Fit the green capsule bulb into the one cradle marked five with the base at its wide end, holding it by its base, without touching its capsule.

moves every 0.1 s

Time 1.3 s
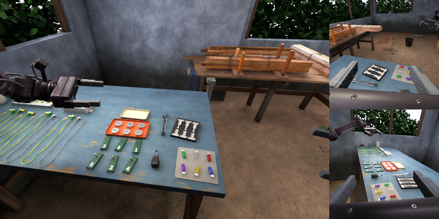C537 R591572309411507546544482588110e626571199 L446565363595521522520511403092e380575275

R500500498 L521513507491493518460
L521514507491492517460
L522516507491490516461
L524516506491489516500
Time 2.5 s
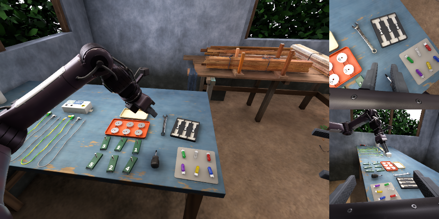C537 R591572309411507546544482588110e625571199 L490594370539586533572494431024e405559310

L539531494489481506500e547482526
Re501498501 L538533493488480505500e550485522
Re501498501 L537534492486479505500e554486518
L535537491484477505500e559485514
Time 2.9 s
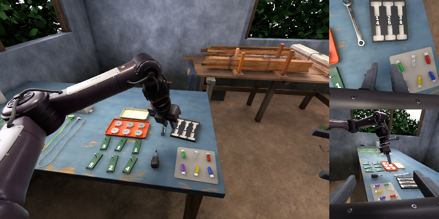C537 R591573309411507545544482588110e625571198 L507609367521595524590491458024e427552319

L530538492482476505500e562488509
L523537494481477506500e564492503
L517536495481478507500e569497497
L509529497484481508500e566502492
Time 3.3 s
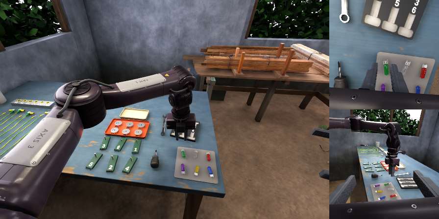C537 R591572308411507546544482588110e625571198 L518626365506600501600494495024e455548321

L503521498488486507500e561506487
L500510499494493503500
hold
hold
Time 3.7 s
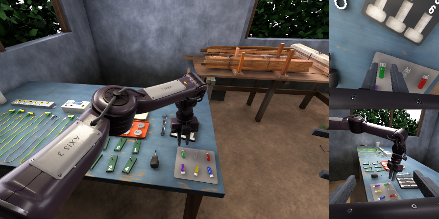C537 R590572308411507546544482588110e625571198 L519632365501599490600500508024e469549318

L497499498500500500500
hold
L499500498
L499502498
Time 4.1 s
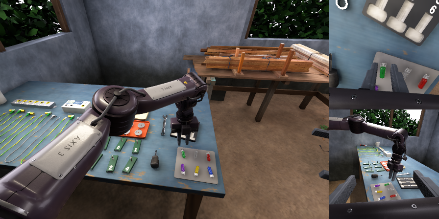C537 R590572308411507546544482588110e625571198 L519632365501599490600500508024e470549317

L498509496
L498516494e500504500
L498516495e501503501
L498511497e504505499
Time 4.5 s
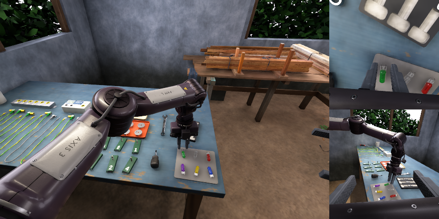C537 R590572308411507546544482588110e625571198 L520637363501599490600500508024e469550318

L499508498e506504497
L499506498e505502499
Le504501498
hold
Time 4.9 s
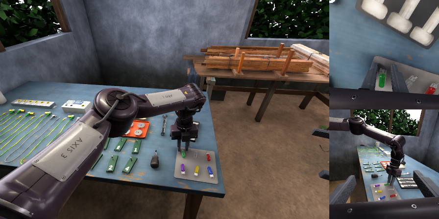C537 R590573308411507546544482588110e625571198 L520640363501599490600500508024e469551318

hold
hold
hold
hold
L497499498
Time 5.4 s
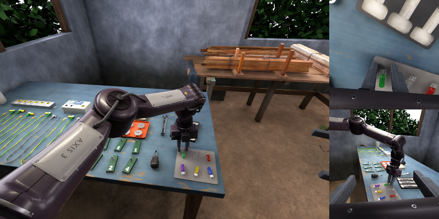C537 R590573308411507546544482588110e625571198 L520641363501599490600500508024e469551318

L497499497
L497499497
hold
hold
